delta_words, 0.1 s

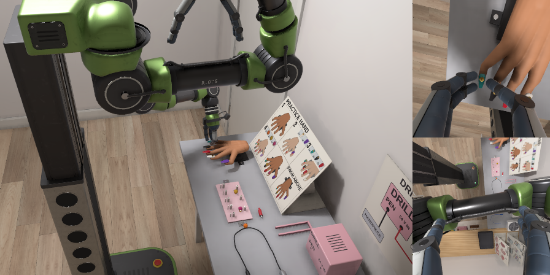R 12 393 807, 0 100 0, 98 0 22, 126, tips 0 -75 146, 12 74 147, -12 74 147. L 58 1169 1360, -2 100 4, 34 5 -94, 14, tips 0 17 145, 12 -15 147, -12 -13 147. Base. Camera 2021, 2 65 76, 100 -3 0

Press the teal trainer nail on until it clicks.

R right 0 L up 9 tipnear 1 tipleft 2 open 1t500499500i500501500m500498499 B500500500
